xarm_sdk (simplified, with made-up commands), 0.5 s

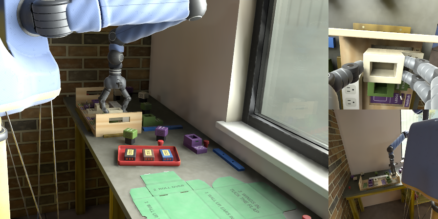R 523 -161 977, -1 -1 -100, -82 57 0, 66, tips 0 -44 176, 15 44 178, -15 44 178. Base. Camera -875 -1302 1518, 82 50 -28, 53 -84 6
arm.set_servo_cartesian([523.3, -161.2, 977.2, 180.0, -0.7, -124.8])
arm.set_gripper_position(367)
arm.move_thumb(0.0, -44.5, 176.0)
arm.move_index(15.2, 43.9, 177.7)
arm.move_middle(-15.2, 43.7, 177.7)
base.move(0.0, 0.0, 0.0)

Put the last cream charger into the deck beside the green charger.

arm.set_servo_cartesian([522.8, -161.5, 964.7, 179.8, -0.6, -124.8])
arm.set_gripper_position(283)
arm.move_thumb(0.0, -18.4, 170.0)
arm.move_index(15.2, 22.9, 173.7)
arm.move_middle(-15.2, 22.7, 173.7)
base.move(0.0, 0.1, 0.0)
